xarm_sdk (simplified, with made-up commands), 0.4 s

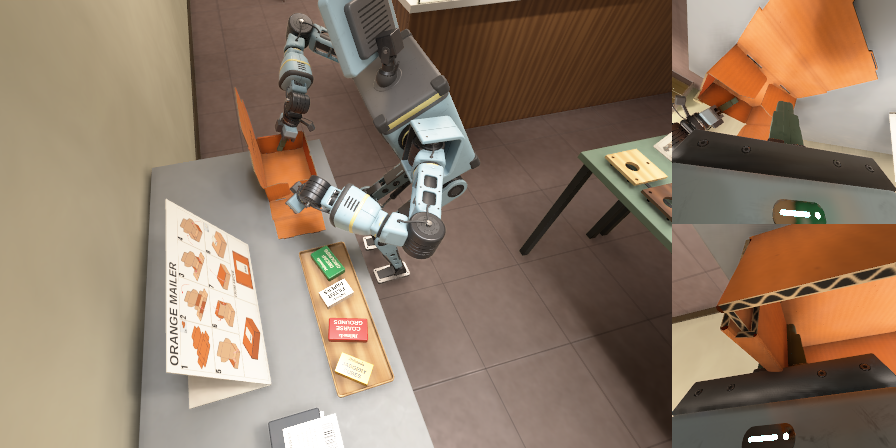R 513 -111 24, 42 -1 -91, -2 100 -2, 10. L 500 244 102, 22 -62 -76, 81 54 -21, 0. Base. Camera 563 1036 1000, -15 -59 -80, -97 23 1
right.set_servo_cartesian([512.8, -111.4, 24.3, -179.0, 25.1, -178.4])
right.set_gripper_position(76)
left.set_servo_cartesian([500.3, 244.1, 101.7, -164.4, 38.1, 133.7])
left.set_gripper_position(0)
base.move(0.0, 0.0, 0.0)

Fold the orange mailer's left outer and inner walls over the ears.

right.set_servo_cartesian([515.3, -113.8, 13.2, -177.8, 25.9, -177.8])
right.set_gripper_position(62)
left.set_servo_cartesian([500.5, 272.7, 91.8, -165.3, 26.5, 146.8])
left.set_gripper_position(1)
base.move(-0.1, -0.1, 0.0)
